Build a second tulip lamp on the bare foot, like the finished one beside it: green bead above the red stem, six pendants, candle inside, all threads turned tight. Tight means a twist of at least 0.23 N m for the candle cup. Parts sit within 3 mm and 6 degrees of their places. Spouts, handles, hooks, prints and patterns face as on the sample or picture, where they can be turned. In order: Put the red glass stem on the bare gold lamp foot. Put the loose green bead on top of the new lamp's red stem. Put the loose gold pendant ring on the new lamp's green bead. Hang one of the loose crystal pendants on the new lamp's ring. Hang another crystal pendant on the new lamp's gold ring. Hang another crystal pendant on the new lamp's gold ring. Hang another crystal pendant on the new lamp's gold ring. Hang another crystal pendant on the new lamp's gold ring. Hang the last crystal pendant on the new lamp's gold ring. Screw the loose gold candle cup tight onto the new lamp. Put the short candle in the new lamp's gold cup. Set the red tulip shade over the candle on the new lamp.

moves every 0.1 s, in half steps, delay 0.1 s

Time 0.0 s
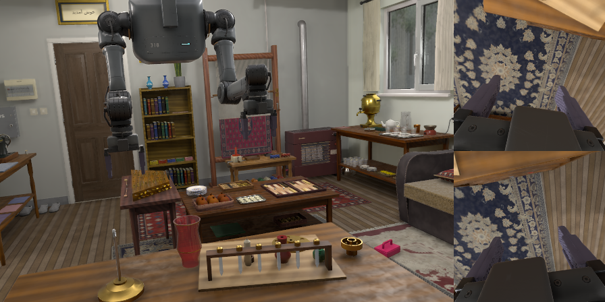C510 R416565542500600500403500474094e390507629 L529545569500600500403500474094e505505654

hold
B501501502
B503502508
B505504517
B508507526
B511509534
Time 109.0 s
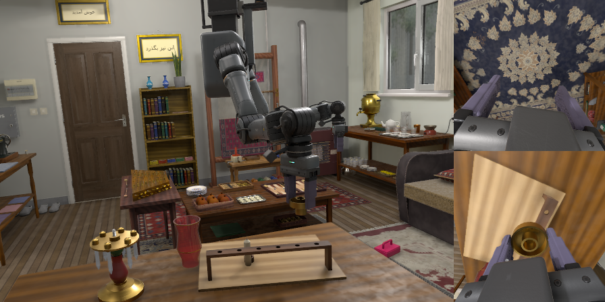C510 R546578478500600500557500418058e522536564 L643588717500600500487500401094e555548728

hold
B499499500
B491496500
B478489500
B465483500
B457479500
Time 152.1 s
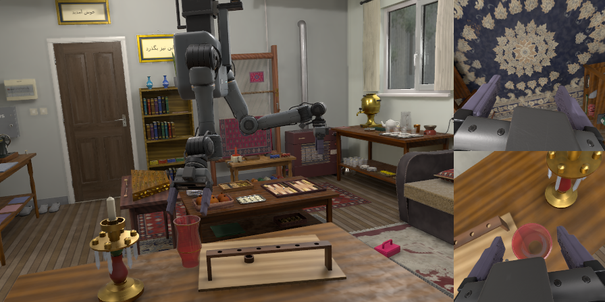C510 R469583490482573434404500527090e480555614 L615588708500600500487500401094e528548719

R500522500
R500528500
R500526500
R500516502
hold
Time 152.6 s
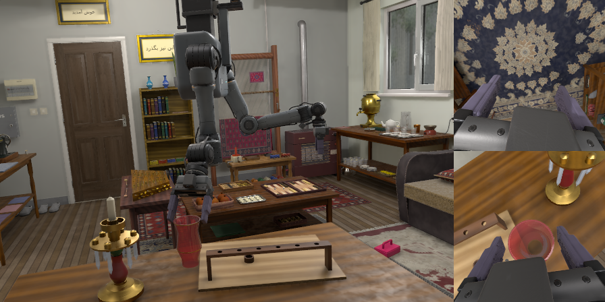C510 R468589490482573434404500527090e481555615 L615588708500600500487500401094e528548719

R500500500
R500498498500500500481
hold
hold
hold
hold
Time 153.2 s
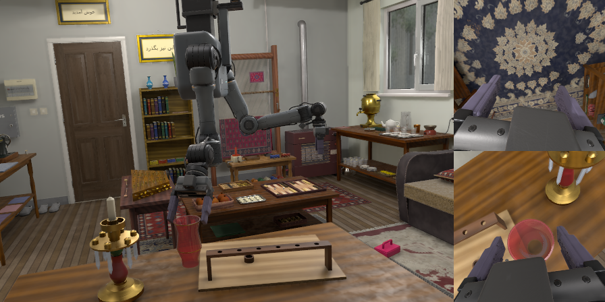C510 R468589490482573434404500527090e481555615 L615588708500600500487500401094e528548719

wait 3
R500500500500500500495
hold
R491494503
R485482504
R488458500
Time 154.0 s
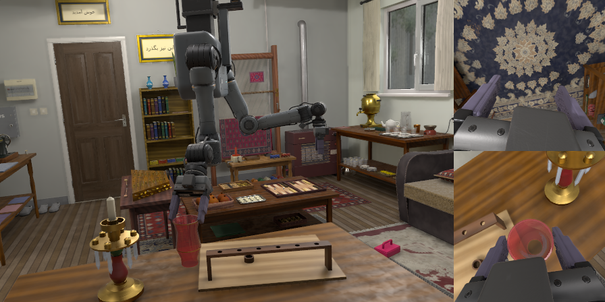C510 R467589490482573434404500527075e481555615 L615588708500600500487500401094e528548719

R492434497
R489412490500502500500
R480398483
R473394478500502500500
R470396473
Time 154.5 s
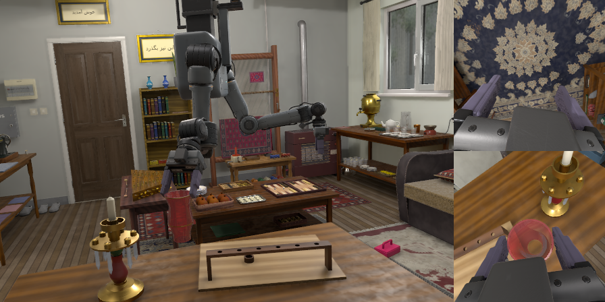C510 R463567488481573435404500528075e473555609 L615588708500600500487500401094e528548719

R463402466500502502500
R458404461498504500500
R452408458
R448414455500502500500
R443420451
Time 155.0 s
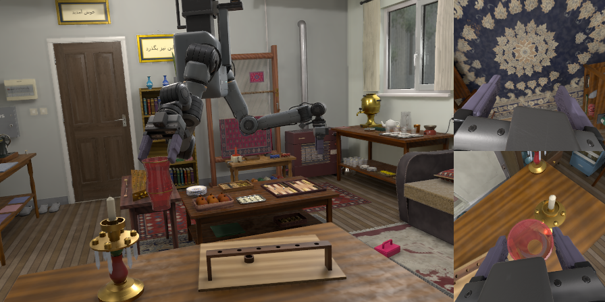C510 R452541478480573435405501530075e456550587 L615588708500600500487500401094e528548719

R437424448500502502500
R434430443
R432438441498504500500
R436456445
R445478453
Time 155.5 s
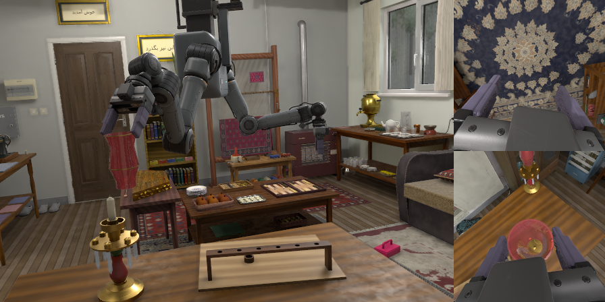C510 R435522463479573435405501532075e457541565 L615588708500600500487500401094e528548719

R464502470
R484516487500502502500
R496516497
R500506500
hold
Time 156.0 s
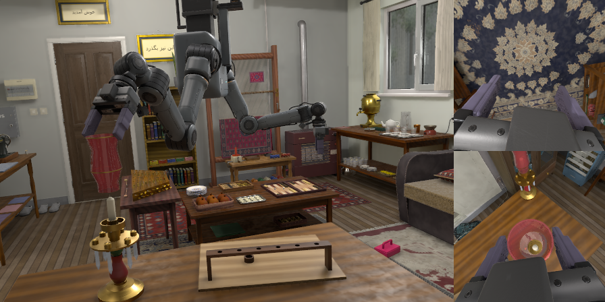C510 R428523457478573436406500533075e461537558 L615588708500600500487500401094e528548719

hold
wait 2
R500510500
R498522498
R498540500
R500552500
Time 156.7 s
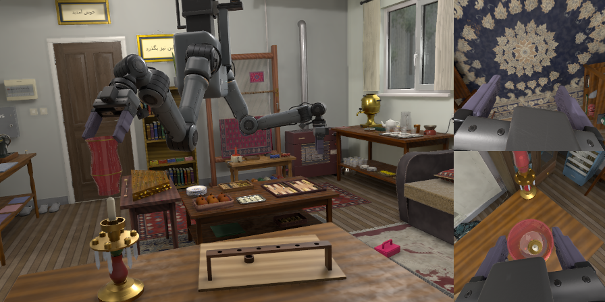C510 R428525457478573435406500533075e462538559 L615588708500600500487500401094e528548719

R502558500
R500558500
R500548500
R500534500
R500522500
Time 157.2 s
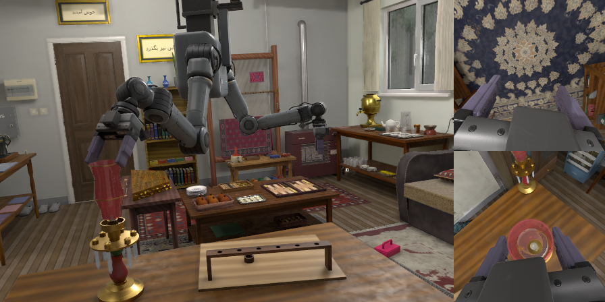C510 R428540457478573435406500533075e472543563 L615588708500600500487500401094e528548719

R500518500e518502499
R500516500
R500512500
R500506500
R500502500
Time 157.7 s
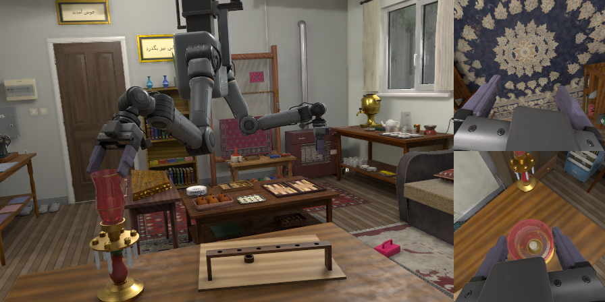C510 R428545457477573435406500533075e476544563 L615588708500600500487500401094e528549719

hold
hold
hold
R500500500500500500513
hold
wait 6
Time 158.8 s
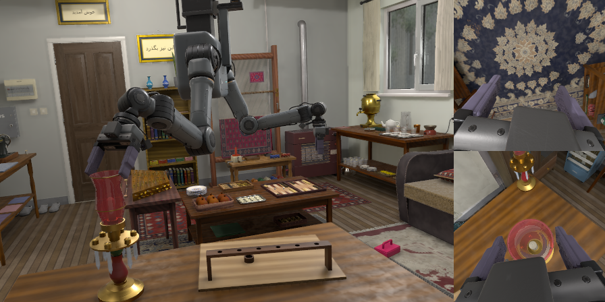C510 R428545457477573435406500533088e476544563 L615588708500600500487500401094e528549719

R500500502
R503492509
R507480517
R513464534
R517452549
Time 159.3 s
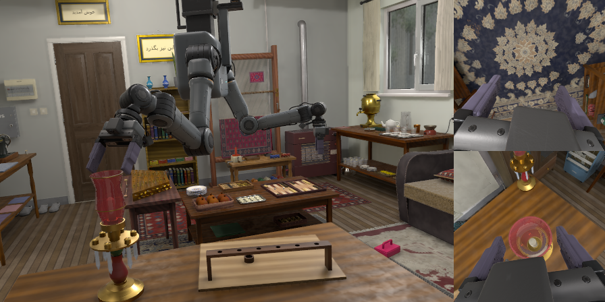C510 R429542460477573435406500533088e474544565 L615588708500600500487500401094e528549719

R521456562
R525464571
R527474575
R525480573
R520486554
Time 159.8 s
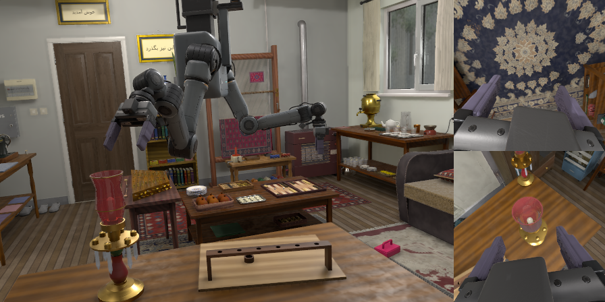C510 R435532478477573435406500533088e459548578 L615588708500600500487500401094e528549719

R513492534
R508496515
hold
hold
hold
